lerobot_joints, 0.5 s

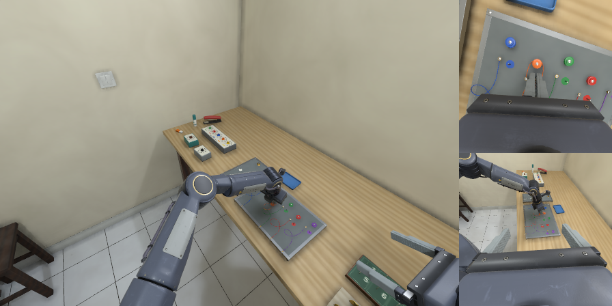R joints 49 -25 -4 134 53 68 53, 309 -273 333, 71 52 -48, 65 -75 14, 110. L joints -6 85 39 51 109 -52 -159, 658 -81 18, 29 -18 -94, -52 -85 0, 2. Torso joints 534. Camera 57 16 764, 77 15 -62, 20 -98 0
{"right_j1.pos": 48.8, "right_j2.pos": -25.0, "right_j3.pos": -3.6, "right_j4.pos": 133.8, "right_j5.pos": 53.3, "right_j6.pos": 67.9, "right_j7.pos": 53.1, "right_grip.pos": 100, "left_j1.pos": -5.8, "left_j2.pos": 84.6, "left_j3.pos": 38.6, "left_j4.pos": 51.3, "left_j5.pos": 108.8, "left_j6.pos": -51.9, "left_j7.pos": -159.3, "left_grip.pos": 2, "t1.pos": 533.9}

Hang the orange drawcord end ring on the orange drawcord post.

{"right_j1.pos": 48.8, "right_j2.pos": -25.0, "right_j3.pos": -3.7, "right_j4.pos": 133.8, "right_j5.pos": 53.3, "right_j6.pos": 68.0, "right_j7.pos": 53.1, "right_grip.pos": 100, "left_j1.pos": -5.9, "left_j2.pos": 82.5, "left_j3.pos": 39.2, "left_j4.pos": 52.7, "left_j5.pos": 109.1, "left_j6.pos": -53.2, "left_j7.pos": -158.9, "left_grip.pos": 9, "t1.pos": 534.0}
